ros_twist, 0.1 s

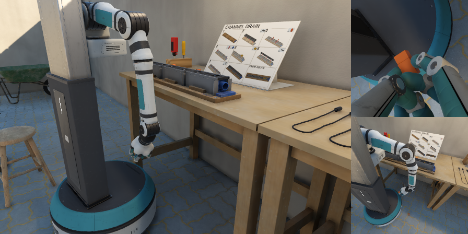R 72 -286 526, 11 57 -81, -15 -80 -58, 18, tips 0 29 98, 16 -5 150, 5 -10 115, -6 -9 116, -16 -5 150. Base. Camera -493 -1157 1100, 65 68 -34, 72 -69 -1

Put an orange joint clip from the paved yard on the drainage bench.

twist: {linear: {x: 0.001, y: 0.008, z: 0.069}, angular: {x: 0.00, y: 0.00, z: 0.00}}
gripper: {position: 0.018}
thumb: {thumb_x: 0.000, thumb_y: 0.000, thumb_z: 0.000}
index: {index_x: 0.000, index_y: 0.000, index_z: 0.000}
middle: {middle_x: 0.000, middle_y: 0.000, middle_z: 0.000}
ring: {ring_x: 0.000, ring_y: 0.000, ring_z: 0.000}
little: {little_x: 0.000, little_y: 0.000, little_z: 0.000}
cmd_vel: {linear: {x: 0.000, y: 0.000}, angular: {z: 0.00}}
